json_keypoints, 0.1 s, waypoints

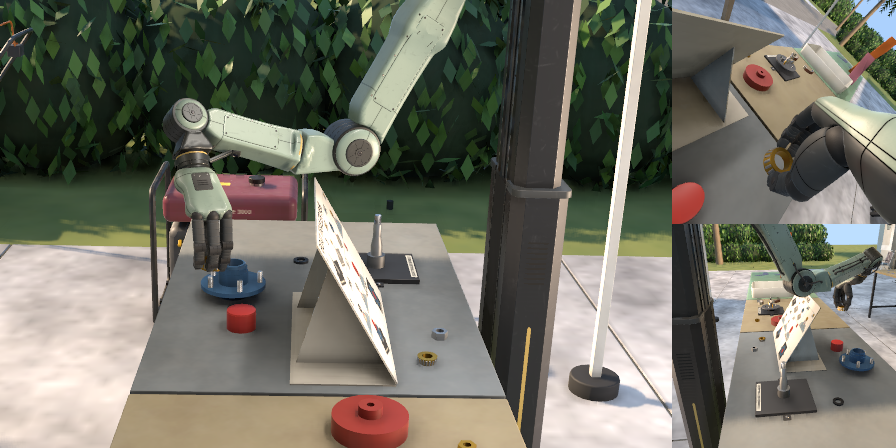R 522 278 188, 1 1 -100, -36 93 1, 37, tips 20 28 149, 27 85 150, 5 83 150, -16 78 145. Base. Camera 367 1935 816, -4 -95 -32, -100 3 3
{"arm": {"points": [521.2, 277.0, 308.2, 532.6, 251.8, 188.0, 512.2, 304.5, 188.3], "thumb": [19.5, 28.3, 148.6], "index": [27.4, 84.9, 150.3], "middle": [5.1, 83.1, 150.1], "ring": [-16.1, 78.0, 145.4]}, "base": [0.0, 0.0, 0.000]}

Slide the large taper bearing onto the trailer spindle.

{"arm": {"points": [523.7, 204.1, 346.9, 526.2, 184.0, 226.8, 523.2, 225.9, 227.1], "thumb": [21.5, 46.2, 144.7], "index": [27.1, 73.0, 147.5], "middle": [5.8, 78.8, 148.5], "ring": [-16.2, 79.1, 145.5]}, "base": [0.0, 0.0, 0.001]}
